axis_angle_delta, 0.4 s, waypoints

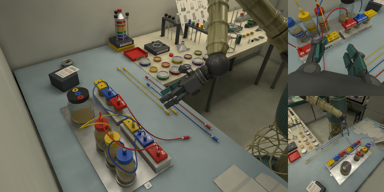R 751 -41 180, 77 -3 -64, -24 -94 -25, 60. Camera 929 621 737, -10 -77 -63, -99 12 1

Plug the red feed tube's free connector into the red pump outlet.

position: -3.5 4.5 -2.0; rotation: -0.02 0.95 0.32 27.5
